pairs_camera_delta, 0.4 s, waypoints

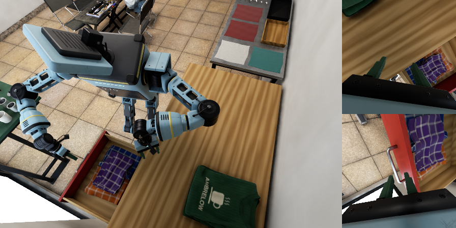R -622 280 1101, 44 61 66, 77 12 -63, 29. L -107 211 914, 13 69 71, -93 33 -15, 69. Base. Camera 1852, -5 -51 -86

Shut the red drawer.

R: position x=-1 y=+22 z=+38 rotation rx=-1.4 ry=-1.6 rz=-5.6 | L: position x=+14 y=-2 z=+0 rotation rx=-0.5 ry=+1.8 rz=+2.2 | base forward=+0 left=+0 turn_left=+0.0
